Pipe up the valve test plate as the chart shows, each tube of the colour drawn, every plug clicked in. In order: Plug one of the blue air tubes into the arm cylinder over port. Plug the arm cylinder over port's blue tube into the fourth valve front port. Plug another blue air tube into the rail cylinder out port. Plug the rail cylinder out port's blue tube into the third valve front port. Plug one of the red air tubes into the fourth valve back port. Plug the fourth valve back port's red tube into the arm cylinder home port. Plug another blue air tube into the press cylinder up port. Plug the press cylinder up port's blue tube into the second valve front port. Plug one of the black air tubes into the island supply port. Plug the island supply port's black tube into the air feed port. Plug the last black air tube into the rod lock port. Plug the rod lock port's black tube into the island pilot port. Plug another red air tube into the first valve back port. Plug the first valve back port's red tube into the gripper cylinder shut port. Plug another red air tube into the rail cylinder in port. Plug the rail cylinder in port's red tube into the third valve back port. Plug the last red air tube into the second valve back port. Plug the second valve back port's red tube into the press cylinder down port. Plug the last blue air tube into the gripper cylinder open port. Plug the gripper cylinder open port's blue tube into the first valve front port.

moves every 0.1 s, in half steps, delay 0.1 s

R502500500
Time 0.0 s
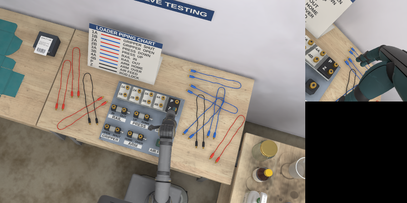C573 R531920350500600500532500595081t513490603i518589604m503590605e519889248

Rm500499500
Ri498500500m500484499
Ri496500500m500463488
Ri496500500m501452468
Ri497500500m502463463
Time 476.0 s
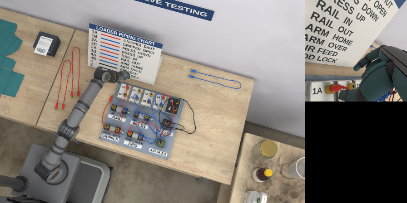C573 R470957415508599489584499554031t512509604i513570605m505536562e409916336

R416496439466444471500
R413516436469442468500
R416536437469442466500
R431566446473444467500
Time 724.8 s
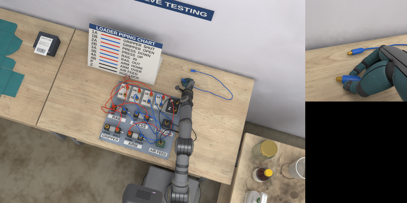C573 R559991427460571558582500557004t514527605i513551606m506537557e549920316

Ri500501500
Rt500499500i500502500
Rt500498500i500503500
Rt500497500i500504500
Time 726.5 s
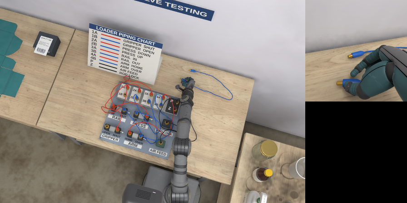C573 R559988427460571557582500557004t513527603i514552604m506536559e544919316

R538388478510472511500t499498501i499503501m499500505e568446455
R564416464515458516500i500502501e625458452
R583460454520446519500t500503500i500498500m500500504e649488462
R578510457522448520500t500499500i500502500m500501502
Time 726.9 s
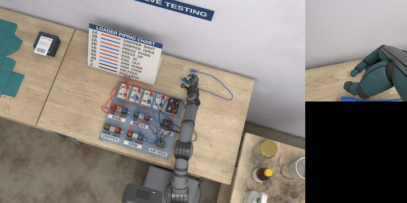C573 R563971425450567555575502566005t513527604i513553605m505536560e550912310

R556558472519460517500t500504499i500497499
R528580486512476511500t500498501i499501501
R509582496m500500501
R502560499
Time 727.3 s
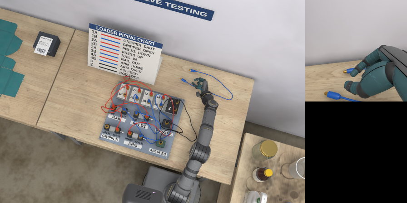C573 R572976419432557546557500582003t513529604i513552605m505537562e568916308

R502534499t500499500
hold
hold
hold
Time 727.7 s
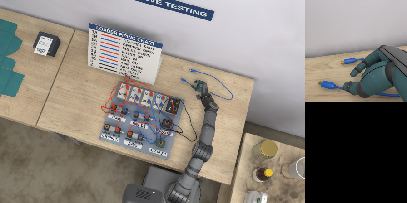C573 R573983419431556546555500583006t513526605i513553606m505537562e571921310

hold
R493504504
R483512510
R473520518
R468524521502500500500
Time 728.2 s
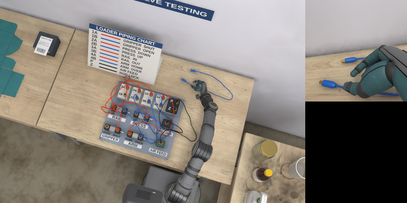C573 R571985420431556546555500583006t513526604i513553606m505537562e570921311

R468530523
R471532520
R478528515
R487522509
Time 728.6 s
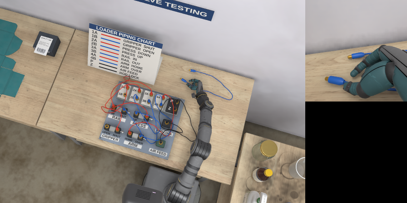C573 R567989423431555546555500583006t513526604i513553606m505537562e570925313

R493514504
hold
hold
hold
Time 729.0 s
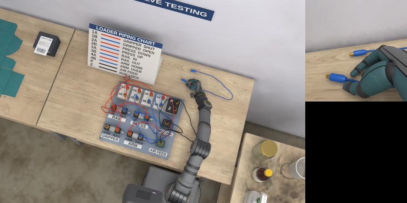C573 R565991424431555546555499583006t513526604i513553606m505537562e569927315

Rt499505500i501494500
hold
Ri501494500
Rt499505500i501493500
Rt498505500i500494499
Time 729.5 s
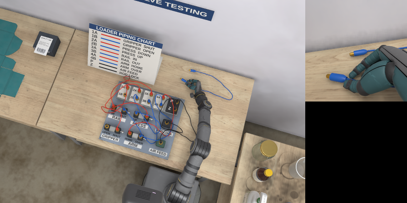C573 R565991424431555546555499583000t514530605i514548606m505537562e569927315

Rt498505500i500494499
Rt498506499i500494498
Rt498508499i501494498
Rt499506499i501496499
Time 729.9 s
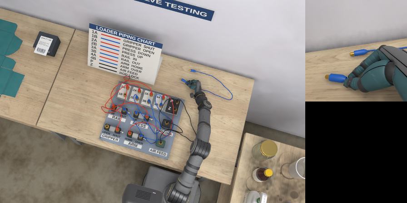C573 R565991424431555546555500583000t514532606i514545606m505537562e569927315

Rt499509497i502491497m500500498
Rt499509496i502489496m500500497
Rt499510496
Rm500500497
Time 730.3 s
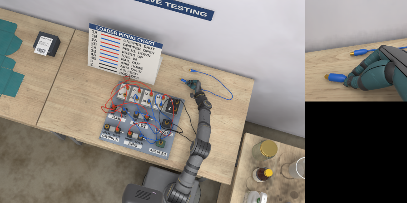C573 R565991424431555546555500583000t515532606i514545606m505537561e569927315

Rm500500497
hold
Rm500500497
R500502500
R500496500
R500492500
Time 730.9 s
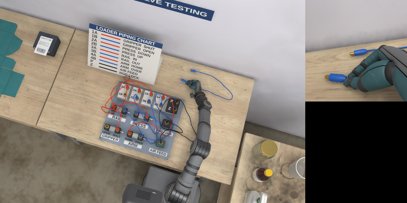C573 R565991424431555546555500583000t515532605i514545606m505537556e569927315

R502490500
R502492500t498509497i501491497
Rt498508498i501492498
Rm500500501
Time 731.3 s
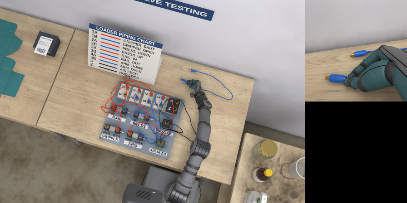C573 R565990424431555546555500583000t515532605i514545606m505537555e569927314

hold
hold
Rm500500501
R500486500
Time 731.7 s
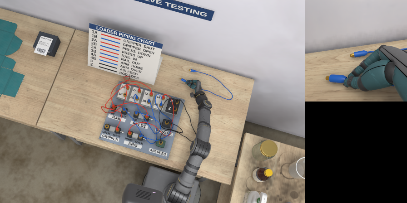C573 R565990424431555546555500583000t515532606i514545606m505537556e569927314

R500464498
R500432498
R500404498501500502500
R502380499503500505500
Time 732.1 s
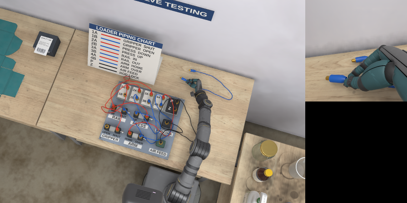C573 R565984424431555546555500583000t515532606i514545606m505537557e568924313

R502364499504500507500
R502354499509502513500
R502350499512504519500
R503350497518506527500
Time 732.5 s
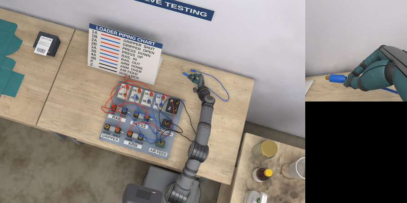C573 R565966424429552548556500583000t515532606i514545606m505537557e565915309

R503352497521506532500
R503354497527506535500
R502354499528508538500
R502354499530508540500
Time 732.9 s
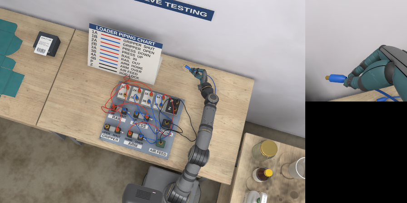C573 R565938424423532556559500581000t515532606i514545606m505537557e564909304

R503354497530508540500
R501354496531508540500e492482482
R503354497532508538500
R504354493532508538500
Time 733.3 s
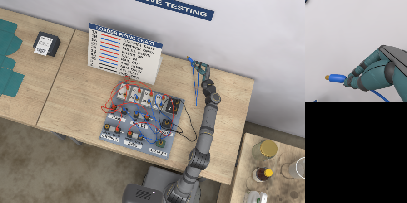C573 R565914424422505562562500578000t515532606i514545606m505537557e564906300

R511354488532508538500
R520360476532508538500t498509497i501491497
R529364464532508537500
R541370450531508534500t499510497i502490497m500500499
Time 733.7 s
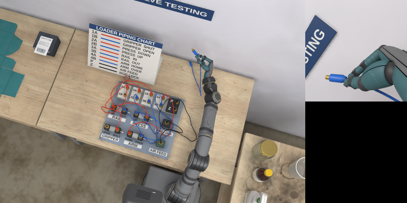C573 R567890422427478564566500575000t515532606i514545606m505537557e563903297

R550376438529508532500
R558384431526506529500
R561388424526506527500t498510497i501491497
R564392421525506524500t497508497i500492497
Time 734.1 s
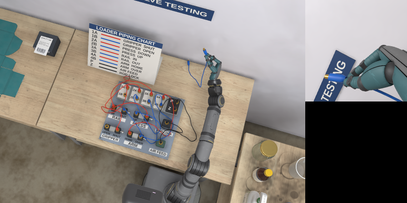C573 R574872413434458562568500573000t515532606i515545606m505537556e562900292

R567396419525506524500
R569400416523506524500t498509497i501493498m500500501
R572402414522504522500
R572404412520504519500
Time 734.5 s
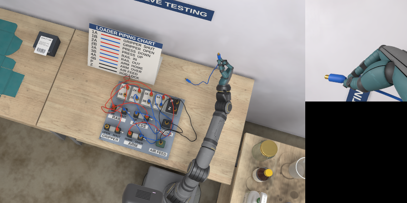C573 R586853399444439557571500570000t515531606i514544606m505537556e561896285

R572404412519504517500
R564400421515504514500t498510497i501492497
R551396440t498511497i501491497m500500499
R534400461505502505500
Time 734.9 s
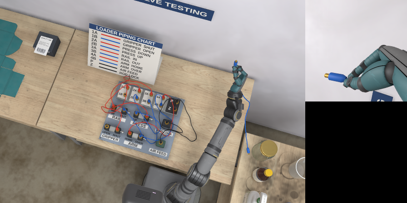C573 R597837385451430551572500569000t515532606i514545606m505537557e561894280

R519414480
R511438490m500500499
hold
R502484499
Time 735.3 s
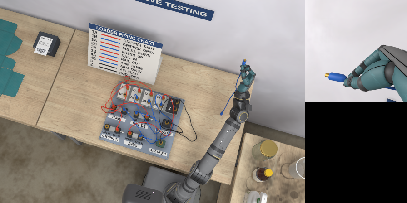C573 R600824381452428551573500569000t515532606i514545606m505537556e564896283

hold
hold
hold
hold
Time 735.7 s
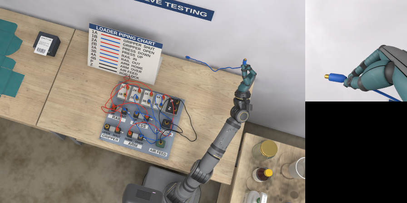C573 R601822381452428551573500569000t515532606i514545606m505537555e565897284

hold
hold
hold
hold
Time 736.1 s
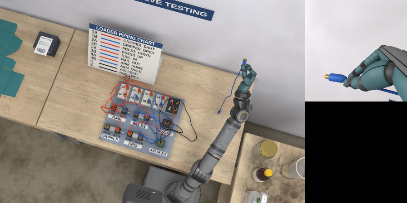C573 R601822381452428551573500568000t515532606i514545606m505537555e565897284

hold
hold
hold
hold
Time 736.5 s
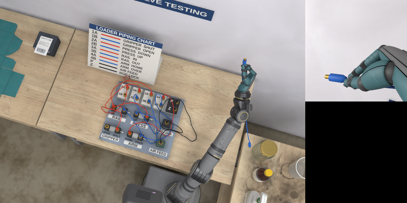C573 R601822381452428551573500568000t515532606i514545606m505537555e565897284

hold
hold
hold
hold
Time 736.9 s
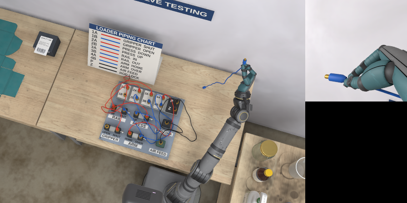C573 R601822381452428551573500569000t515532606i514545606m505537555e565897284

hold
hold
hold
hold
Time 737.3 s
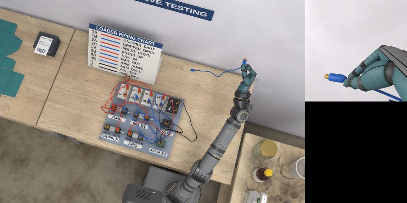C573 R601822381452428551573500569000t515532606i514545606m505537555e565897284

hold
hold
hold
hold
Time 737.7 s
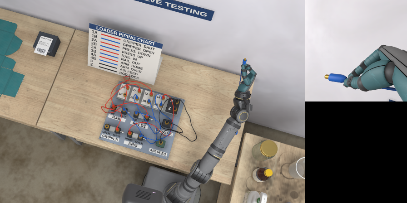C573 R601822381452428551573500568000t515532606i514545606m505537555e565897284

hold
hold
hold
hold
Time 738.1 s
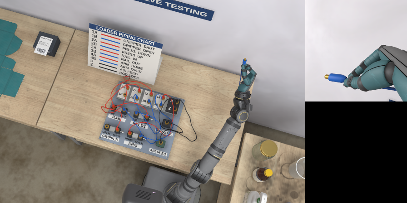C573 R601822381452428551573500568000t515532606i514545606m505537555e565897284

hold
hold
hold
hold
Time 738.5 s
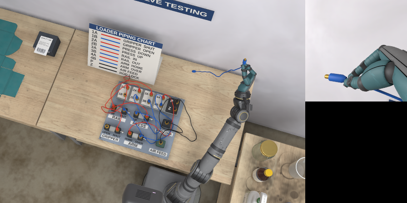C573 R601822381452428551573500569000t515532606i514545606m505537555e565897284

hold
hold
hold
hold
